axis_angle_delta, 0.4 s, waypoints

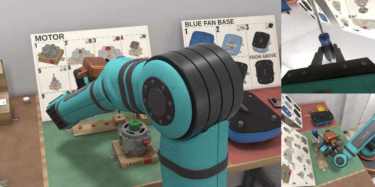R 689 -135 194, 31 -92 23, 95 32 0, 33. Camera -180 280 655, 76 -43 -49, -48 -88 2

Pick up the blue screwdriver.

position: 0.0 -0.3 -1.0; rotation: 0.97 0.24 -0.02 0.8; gripper: 0.0
